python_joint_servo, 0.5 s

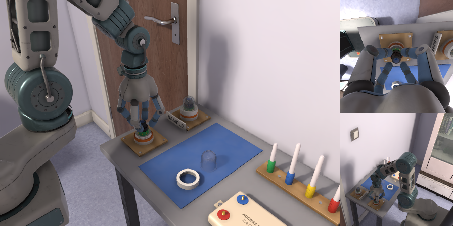R joints -22 23 4 141 0 35 50, 465 57 76, 0 0 -100, 63 -77 0, 37, tips 0 -27 158, 30 0 157, 0 29 157, -28 0 158. Torso joints 524. Camera 75 -551 591, 52 64 -56, 75 -66 -4
arm.servo_j([-0.378, 0.394, 0.078, 2.452, 0.001, 0.610, 0.868])
arm.gripper.move(0.037)
arm.move_thumb(0.000, -0.027, 0.158)
arm.move_index(0.030, 0.000, 0.157)
arm.move_middle(0.000, 0.029, 0.157)
arm.move_ring(-0.028, 0.000, 0.158)
torso.move(0.524)

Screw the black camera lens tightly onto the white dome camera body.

arm.servo_j([-0.484, 0.562, 0.106, 2.419, 0.000, 0.618, 1.513])
arm.gripper.move(0.019)
arm.move_thumb(0.000, -0.018, 0.158)
arm.move_index(0.022, 0.000, 0.157)
arm.move_middle(0.000, 0.020, 0.157)
arm.move_ring(-0.019, 0.000, 0.158)
